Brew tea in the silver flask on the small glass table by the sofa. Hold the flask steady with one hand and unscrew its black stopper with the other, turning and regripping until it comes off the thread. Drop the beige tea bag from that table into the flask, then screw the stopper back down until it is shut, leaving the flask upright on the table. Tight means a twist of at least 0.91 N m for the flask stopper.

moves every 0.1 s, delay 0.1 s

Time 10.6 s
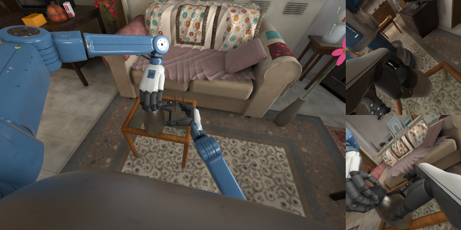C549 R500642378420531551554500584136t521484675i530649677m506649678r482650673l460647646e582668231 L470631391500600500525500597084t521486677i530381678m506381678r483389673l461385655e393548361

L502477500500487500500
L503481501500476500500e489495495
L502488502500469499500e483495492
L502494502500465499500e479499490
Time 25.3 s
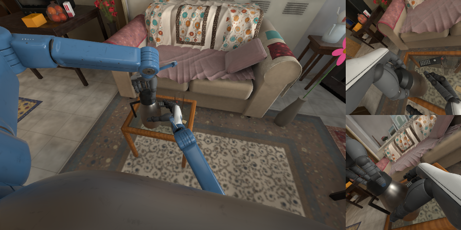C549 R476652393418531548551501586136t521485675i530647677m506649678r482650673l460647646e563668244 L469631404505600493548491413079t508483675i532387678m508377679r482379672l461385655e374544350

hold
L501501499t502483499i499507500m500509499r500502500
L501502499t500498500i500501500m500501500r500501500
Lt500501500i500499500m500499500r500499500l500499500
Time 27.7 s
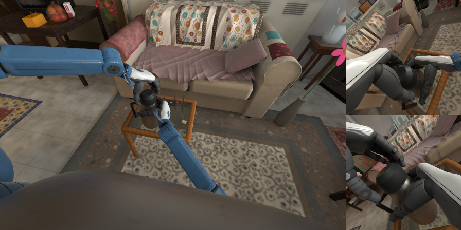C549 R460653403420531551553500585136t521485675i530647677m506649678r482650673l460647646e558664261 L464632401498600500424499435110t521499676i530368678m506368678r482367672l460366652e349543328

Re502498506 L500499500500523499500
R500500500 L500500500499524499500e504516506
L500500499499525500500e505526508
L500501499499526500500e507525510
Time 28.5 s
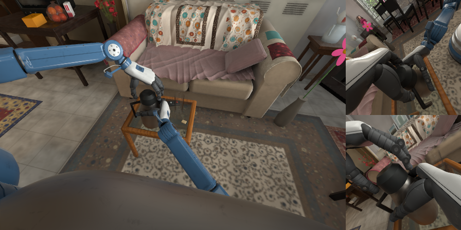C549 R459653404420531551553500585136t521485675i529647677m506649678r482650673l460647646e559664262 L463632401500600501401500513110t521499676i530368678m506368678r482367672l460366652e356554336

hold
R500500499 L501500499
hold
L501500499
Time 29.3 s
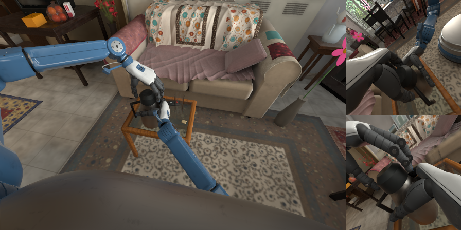C549 R459653404420531551553500585136t521485675i529647677m506649678r482650673l460647646e559664262 L464632401500600500402500522110t521499676i530368678m506368678r482367672l460366652e357554337

Rt500508501m500494500 Lt500494500i500505500m500505500r500506500
Rt500506500i501506498m500494500r500496500 L502501498t500494500i500506500m500505500r500506500l500503501
Rt500501500m500494500r500496500l500497502 Lt500494500i500505500m500505500r500506500l500504501
Rm500494500r500496500l500496502 Lt500499500i500505500m500505500r500506500l500504500
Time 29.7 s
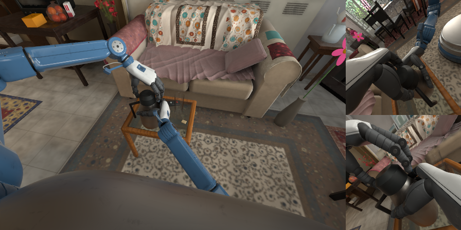C549 R459653404420531551553500585125t521494676i529639680m506642678r482645673l460643648e559664262 L464632401500600500402500522097t521493676i529374678m506374678r482374672l461372655e357554338

Rm500494500r500496500 Li500505500m500505500r500505500l500502500
Rm500495500r500496500 Li500505500m500505500r500505500l499498499
Rm500495500r500496500l500498501 Li500505500m500505500r500505500l499496498
Rm500495500r500496500 Li500505500m500505500r500505500
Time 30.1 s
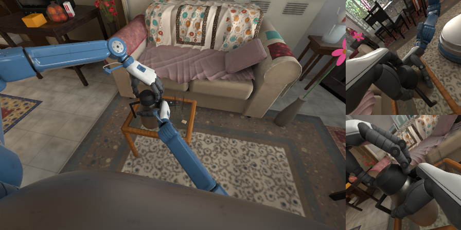C549 R459653404420531551553500585123t521494676i530642679m506634678r482639673l460639650e559664262 L464632401500600500402500522090t521492676i529381678m506381678r482382672l462381657e357554338

Rt500513502i500499500m500497500r500499500l500498501 Li501500500m500505500r500505500l499494498
Rt501527502i499492502m500494500r500497500 Lt500492500i500502500m500501500r500503500l499490497
Rt501537501i499487503m500491500r500496500 Lt501478500i500509500m500503500l498491498
Rm500489500r500494501l500497501 Lt502466498i499516499m500507499
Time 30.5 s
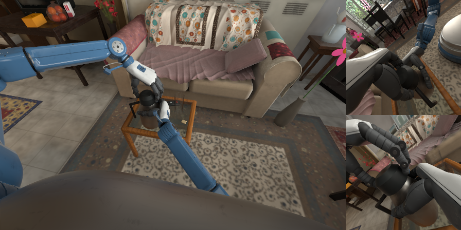C549 R459653404419531551553500585115t522499677i530637680m506633678r482638673l460638651e559664262 L464632401500600500402500522088t521492676i530382678m506384678r482388672l462380657e357554338

Rt500532500i500490502m500486500r500493501 Lt503463496i499519498m500509498l499497499
Rl501498501 L501500499i499521498m500512498l500501500
Rl501498501e502498505 Lr500501500l500502501
R500502500e506498508 L501501499
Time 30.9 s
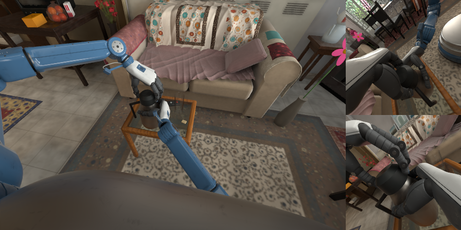C549 R459653403420531551553500585110t522502677i530635681m506632678r482637673l460636651e559664261 L464632401500600500402500522084t521488677i530383678m506383678r482388672l461374655e357554338

Re508497509 Ll500502500
R500503500e508497509 L501502499
R500504500e506497508
Rt498531500m500487499l500497501e503498505
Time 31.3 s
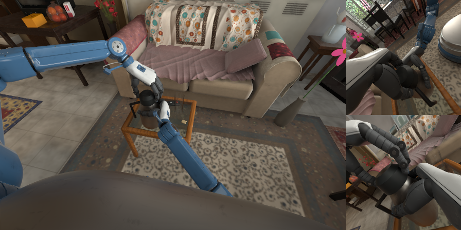C549 R459653404420531551553499585110t523502677i530635681m506632678r482637673l461637651e563663264 L464632401500600500402500522084t521488677i530383678m506383678r482388672l461377655e357555338

Lr500501500l500501500
hold
Rt496531500r501493501
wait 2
R500504500 L501502499500498500500
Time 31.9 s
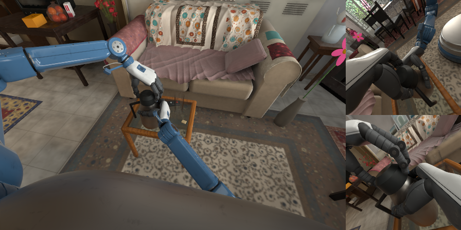C549 R459653404420531551553499585110t523502677i530635681m506632678r482637673l461635652e563663265 L464632401500600500402500522084t521488677i530383678m506383678r482389672l461377655e357555338

R500505500 L501502499500496500500
L501502499500494500500
L501502500500491500500
L501502500500486500500
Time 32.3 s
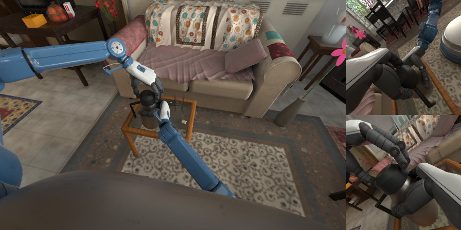C549 R459653404419531551553500585110t523502677i530635681m506632678r483637673l461635652e563663265 L464632401500600500401500516084t518488676i530383678m506383678r482389672l461377655e357555337

L501502500500483500500t509464496l500501500
Rt495531500r500494501 L501501501501481500500
L501501502501478500500t517464497e490492490
R500506499500503500500 L501501502501477500500t521464497l500501500
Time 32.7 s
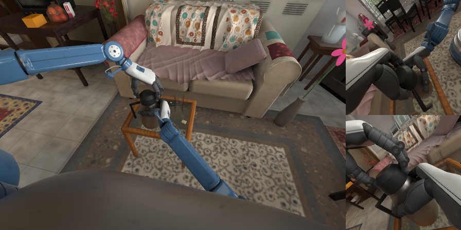C549 R459653404418531548551500586110t522503677i530635681m506633678r483638673l461636651e565662266 L464632401500600499400500495083t508488676i533385678m507383678r482389672l461379655e353554334

L500501502501476500500t524464497
L500501502501476501500t525464496i494518497
L500501502501477501500t525464496m499513498l500501500
L500501500501482500500
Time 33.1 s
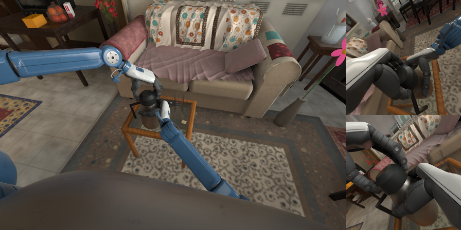C549 R459654404418530548550500586110t522503677i530635681m506633678r483638673l461636651e566662267 L464633402499600499405499468084t518488677i531383678m505384678r482389672l461380655e350552330

L501501498501488500500t510464495i497521498m501510498
Re488503495 L502501497501494500500t503465496i498522498e499495499
Lt500465496i499523498
hold
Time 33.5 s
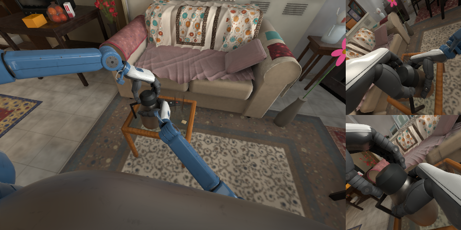C549 R460653404419531550552500585110t522503677i530635681m506633678r483638673l461636651e564663265 L464632402499600500411499454083t528487677i529381678m503385678r482389672l461380655e349550329

Lt500466496m503509498
L502501498500498499500
L502501498500493499500t499466496
L501501499500487500500
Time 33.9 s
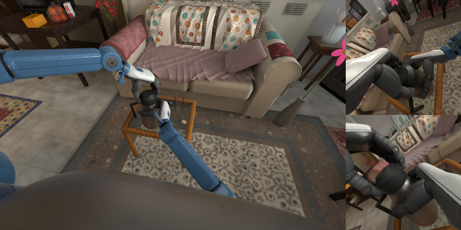C549 R460653404419531550553500585110t522503677i530635681m506633678r482638673l461636651e564663265 L464632402499600500413499450083t525488677i530382678m504384678r482389672l461380655e348550328

R499506500 L500501499500481500500
L500501499500476500500
L500501499501473500500t500466496m502511498
L500501499501472500500
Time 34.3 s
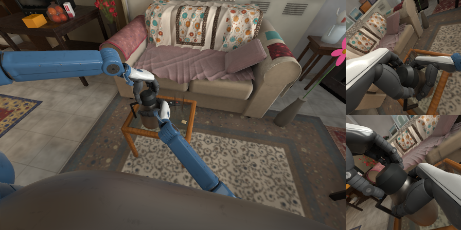C549 R460653404419531550553500585110t522503677i530635681m506633678r482638673l461635651e563663265 L464632402499600499431499428083t525487677i530382678m504384678r482389672l461380655e348550328

L500501499500470500500
L500501500501469500500
L500501499501466501500
L500501499500462501500
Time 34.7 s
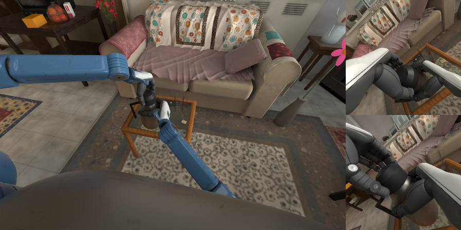C549 R459653404419531551553500585110t522503677i530635681m506633678r482638673l461635651e563663265 L463632402501600499470500405083t523487677i530382678m504384678r482389672l461380655e350552330

L500501499500459501500t500466496m503511498e530501531
L500501499500457501500
L500501498500457502500e542500536
L500501498499461502500
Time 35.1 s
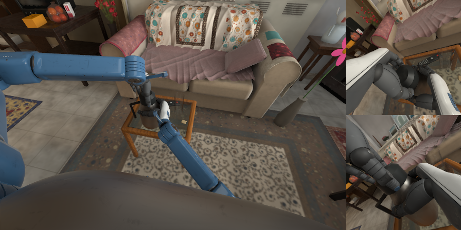C549 R459653404419531551553500585110t522503677i530635681m506633678r482638673l461635652e563663265 L463632401502600500532499405084t523488677i531382678m505384678r482389672l461380655e361553341

L501501499499470503500
Rt494531500i499492501m501486499r501494500 L500501498499480502500
L500501498499489502500
L500501499
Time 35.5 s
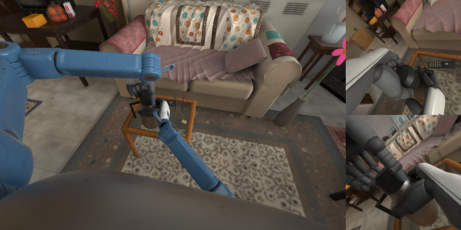C549 R459653404419531551553500585111t522502677i530636681m507632678r483637673l461635652e563663265 L463632401501600500566499425084t522488677i531382678m505384678r482389672l461380655e373555351

L500501499499499501500
Ri499490502r500493501
L500501499t500466496
Lt500483499i498511499m501506499
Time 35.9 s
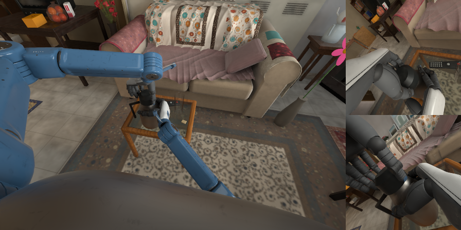C549 R459653404419531551553500585110t522502677i531635681m507632678r483637673l461635652e563663265 L463632401500600499568499426084t522488677i531382678m505383678r482389672l461380655e375555352

L500500499t501500500i500500501m500501500
Lt500501500i500499500m500499500r500499500l500499500
hold
Lt499500500i500500499m500499500r500498500l500498500
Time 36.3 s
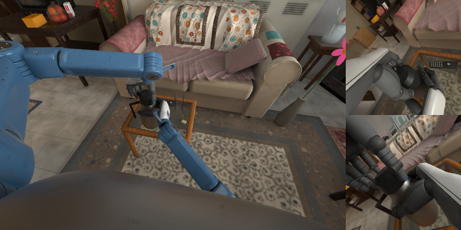C549 R459653404419531551553500585110t522502677i531635681m507632678r483637673l461635652e563663265 L463632401500600499568499426088t523490677i531380678m505382678r482388672l461378655e375555352

Li500499500m500499500r500498500l500498500
Lt500504500i500495500m500494500r500494500l500497500
Lt499507500i499491500m501490500r500488500l500492499
L501500499501504500500t499509500i499490500m501489500r500483500l500490497
L501500499501510500500t499505500i499494500r500486500e490495494
L500500499500521500500
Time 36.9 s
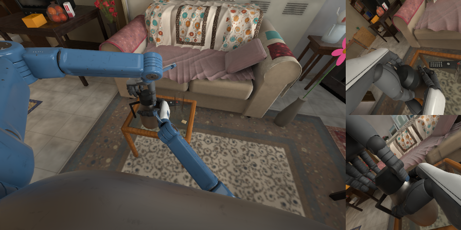C549 R459653404419531551553500585110t522502677i531635681m507632678r483637673l461635652e563663265 L463631401500600500566500425104t522497677i530371678m506372678r482375673l461371654e374555351

L500500500500534500500l501500500e469493478
Ri499493501 L500500499500542500500l501502501
L500500499500545499500l500501501
Re497500500 L500499499501544498500l500499500e461496463
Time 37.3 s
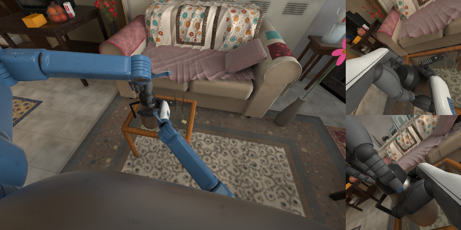C549 R459653404419531551553500585111t522502677i531635681m507632678r483637673l461635652e563663265 L463632401498600498526499403108t521499677i530369678m506369678r482368672l461368653e363552343

L499499499501540498500l499498499
L500499499501537498500
L500500499501533498500
L500500499501529497500e488493484
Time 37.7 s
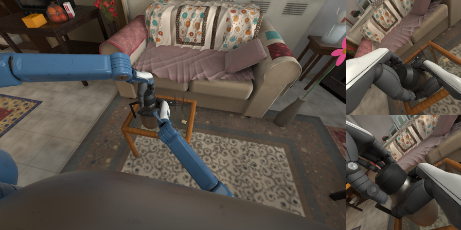C549 R459653404419531551553500585111t522502677i531636681m507632678r483637673l461635652e563663265 L463632401497600499464498407108t521499677i530369678m506369678r482368672l461370654e351551331

L500500499500527498500
L500499500500526498500l499495498
L500500500500525498500
L499500500500525499500
